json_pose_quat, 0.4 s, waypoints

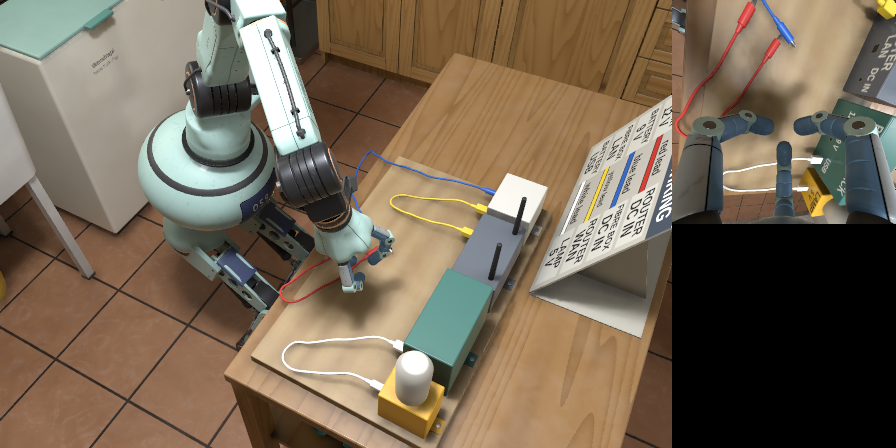R 454 -253 957, 21 21 -96, 97 -19 17, 25, tips 0 -21 133, 18 10 132, -18 11 133. Base. Camera 767 -814 1825, -35 55 -76, 86 51 -3
{"arm": {"position": [0.454, -0.253, 0.957], "rotation": [0.012, -0.756, -0.637, -0.149], "gripper": 0.025, "thumb": [0.000, -0.021, 0.133], "index": [0.018, 0.010, 0.132], "middle": [-0.018, 0.011, 0.133]}, "base": [0.000, 0.000, 0.000]}

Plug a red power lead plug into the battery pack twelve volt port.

{"arm": {"position": [0.426, -0.181, 0.924], "rotation": [0.087, -0.588, -0.781, -0.192], "index": [0.018, 0.010, 0.133]}}
